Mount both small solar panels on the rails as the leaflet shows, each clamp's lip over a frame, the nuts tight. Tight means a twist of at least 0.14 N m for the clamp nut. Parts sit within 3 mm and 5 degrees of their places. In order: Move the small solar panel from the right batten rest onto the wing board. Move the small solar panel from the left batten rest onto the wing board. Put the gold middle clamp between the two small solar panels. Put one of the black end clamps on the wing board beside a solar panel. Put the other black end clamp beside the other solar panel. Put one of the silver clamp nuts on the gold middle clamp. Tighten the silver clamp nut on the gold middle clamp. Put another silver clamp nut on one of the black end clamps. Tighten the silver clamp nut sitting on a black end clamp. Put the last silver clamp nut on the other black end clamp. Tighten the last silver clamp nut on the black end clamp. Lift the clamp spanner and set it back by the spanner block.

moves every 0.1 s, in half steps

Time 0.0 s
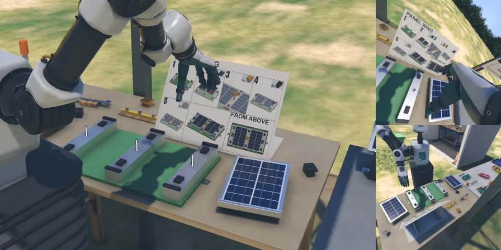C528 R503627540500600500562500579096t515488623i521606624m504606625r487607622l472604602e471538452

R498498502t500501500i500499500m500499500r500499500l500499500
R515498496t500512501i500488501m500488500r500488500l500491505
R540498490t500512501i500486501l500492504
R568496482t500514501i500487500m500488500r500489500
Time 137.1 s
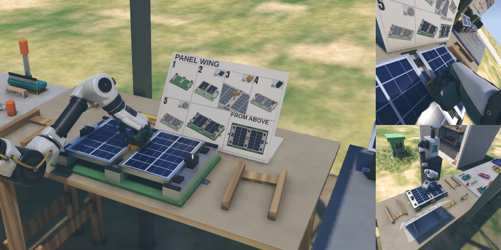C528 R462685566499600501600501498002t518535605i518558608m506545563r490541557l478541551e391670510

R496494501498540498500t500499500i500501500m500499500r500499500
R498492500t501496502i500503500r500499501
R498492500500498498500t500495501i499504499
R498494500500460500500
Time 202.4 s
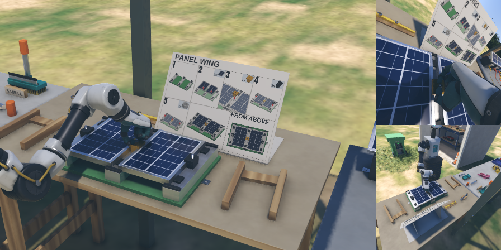C528 R461686568500600501580499560002t513534606i520558607m506545562r490541557l478541551e399672494

hold
hold
R506506487t504512494i501489494
R501506492t501503499i500497499r500499500
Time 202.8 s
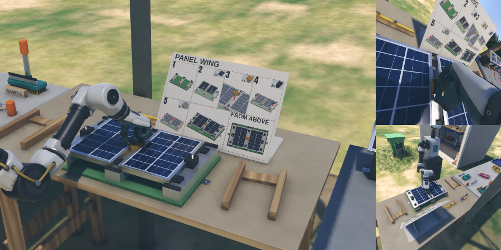C528 R461686568501600501581499559002t513535606i521558607m506545562r490543556l478541551e398672494

R499506496t500498500i500501500
R497504495t499496500i499504500
R499498496t499494501i499505500
R497490495
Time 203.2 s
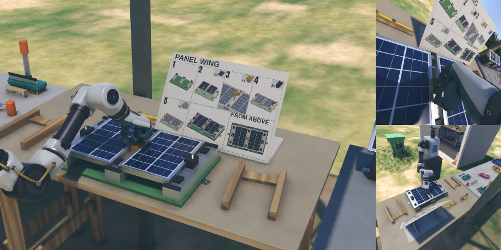C528 R461686567501600500581500558008t513530606i520562607m506545562r490542556l478541551e397672495

R496488497t500497501
Ri500502501m500500501r500500501l500500501
Rt502500500i499501501m500499505r500499504l501498503
Rt504501500i499501501m500499506r500499503l500498505
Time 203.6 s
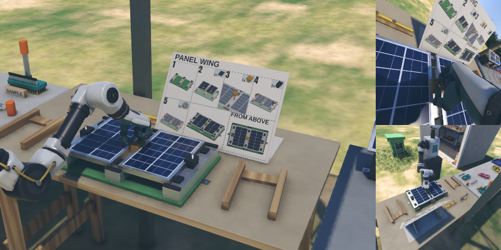C528 R461685567500600500581500558010t514529607i519564608m506544565r490541559l479540553e398672496

Ri499501500m500500506r500499506l500499503
R498496500i499501500m500500506l500500502
Rt501500500m500499505r500499503l501500502
Rm500499504r500500502
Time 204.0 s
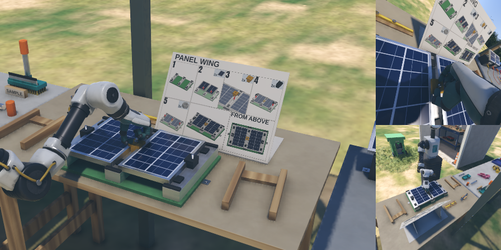C528 R461685567500600500581500558010t517530607i518565608m506544573r490540563l479539557e398672496

Rr500500502l500500502
R498484500l500500502
R498462500r500500502
R497440504500498500500t500497500i499502500l500500501
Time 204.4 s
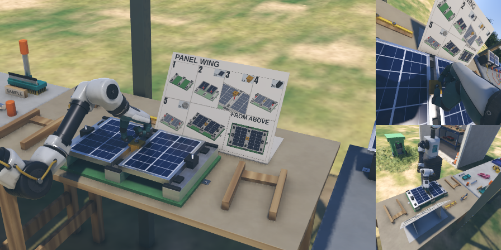C528 R461681567500600500581500558010t517529607i518565608m506543574r490540566l479539559e398671497

R498430510500494500500l500500501
R499440522500484500500
R502462539500472500500
R502480551500464500500
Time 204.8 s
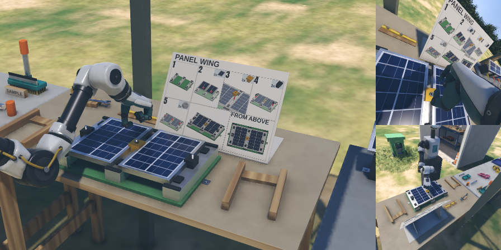C528 R461671573500600500573500568013t517527607i517567608m506543574r490540566l478539559e402666502

R501486557500462500500
R501486559502460500500
R501488557502460500500
R501486557502460500500
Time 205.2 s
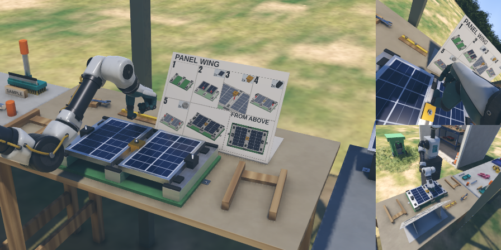C528 R462670584500600500552500585013t517527607i517567608m506543574r490540566l478539559e404660510

R501488557500462500500
R501486555500462500500
R502488551502464500500
R501488543502470500500
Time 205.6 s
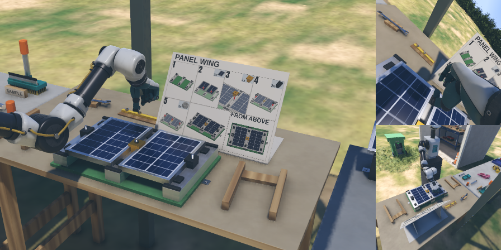C528 R463668595499600500528500596013t517527607i517567608m506543574r490540566l478539559e406650519

R499490530502478498500
R497492518500488498500
hold
hold
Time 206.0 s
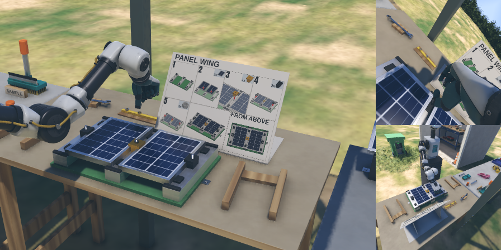C528 R463667599500600500521500598013t517527607i517567608m506543574r490540566l478539559e406645523

R498496498502500500500
hold
hold
B501499501
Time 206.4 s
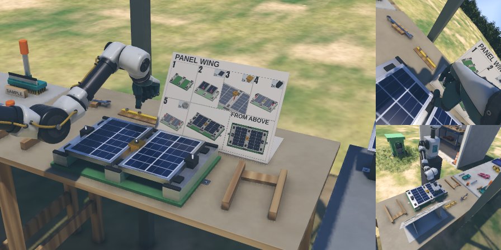C528 R464667599500600500521500598013t517527607i517567608m506543574r490540566l478539559e406645523

B506494510
B515485527
B525475545
B532467558
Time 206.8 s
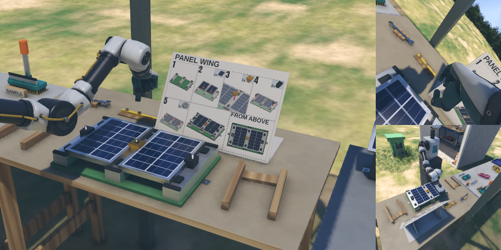C528 R462666614500600501512499599013t517527607i517567608m506543574r490540566l478539559e411645532

B536463564
B535465561
B530470552
B520480536
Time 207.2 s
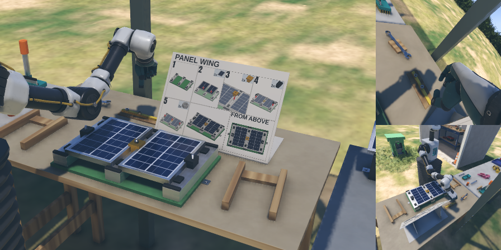C528 R459668645499600500496500600013t517527607i517567608m506543574r490540566l478539559e421645555

B509491517
hold
hold
hold
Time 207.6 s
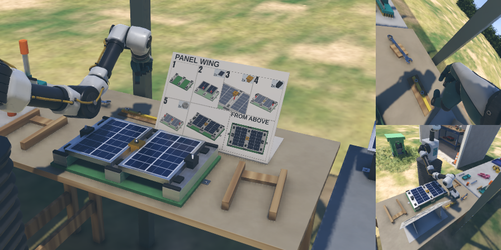C528 R456666646500600500494500600013t517527607i517567608m506543574r490540566l478539559e421646559

hold
hold
hold
hold
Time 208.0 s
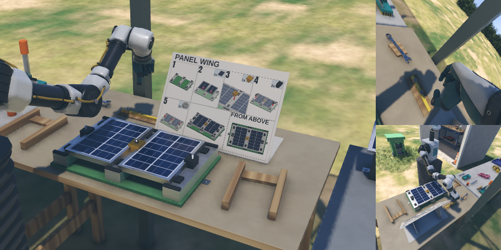C528 R457668647499600500494500600013t517527607i517567608m506543574r490540566l478539559e422645559

hold
hold
hold
R498524498500502500500
